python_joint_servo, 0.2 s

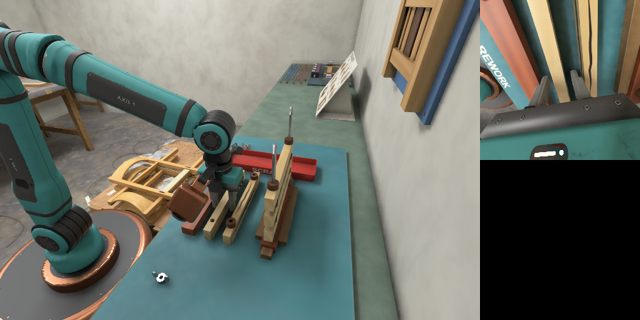R joints -13 4 112 0 64 100, 650 132 810, 0 0 -100, 100 4 0, 41. Camera 889 -302 1270, -33 78 -54, 93 36 -4
arm.servo_j([-0.221, 0.067, 1.947, -0.001, 1.121, 1.754])
arm.gripper.move(0.041)

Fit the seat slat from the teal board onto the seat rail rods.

arm.gripper.move(0.001)
